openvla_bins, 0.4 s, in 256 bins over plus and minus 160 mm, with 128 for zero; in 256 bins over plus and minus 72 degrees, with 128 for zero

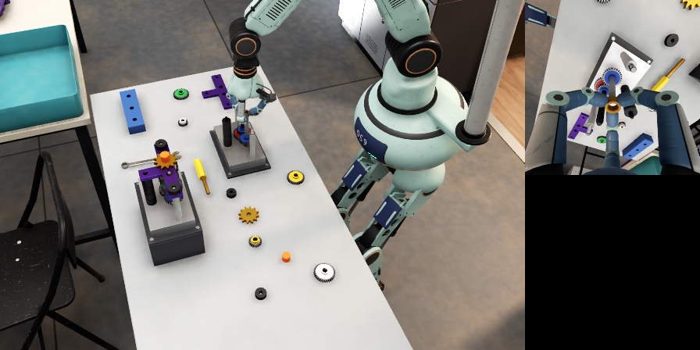R -45 -162 1485, -1 66 75, -95 23 -21, 15, tips 0 -16 131, 14 8 132, -14 8 132. Base. Camera 1147, 1 -67 -75

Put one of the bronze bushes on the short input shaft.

129 139 140 128 128 128 1 128 128 128 128 128 128 128 128 128 128 128 128
